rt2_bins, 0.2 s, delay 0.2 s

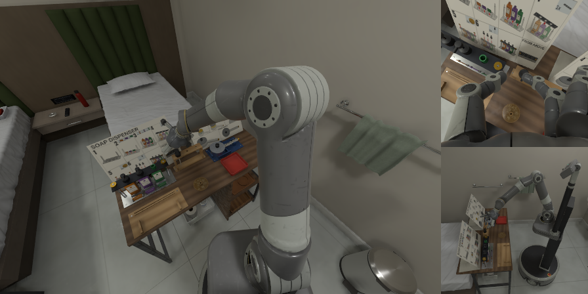R 583 354 236, 34 46 -82, 81 -59 0, 31, tips 0 -28 176, 30 122 159, 0 26 178, -30 123 158. Base. Camera 19 150 823, 67 -6 -74, -8 -100 0

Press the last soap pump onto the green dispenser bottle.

0 134 130 116 128 128 128 203 128 128 128 128 128 128 128 128 128 128 128 128 128 128 128
